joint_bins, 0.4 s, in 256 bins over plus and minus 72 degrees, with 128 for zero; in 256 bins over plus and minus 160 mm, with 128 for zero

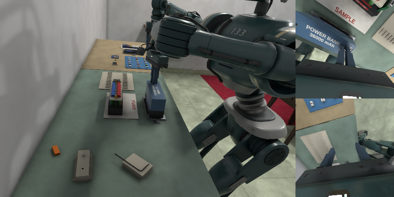R joints 72 92 -53 127 -78 105 -52, 300 -380 181, -1 0 -100, -100 1 1, 64. L joints 97 -3 -95 96 -83 84 -65, 333 -106 100, 0 0 -100, 30 -95 0, 5. Torso joints 324. Base. Camera 488 665 417, -16 -87 -46, -99 12 11

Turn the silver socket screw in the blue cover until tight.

128 128 128 128 128 128 128 149 127 128 129 128 127 129 109 0 128 128 128 128
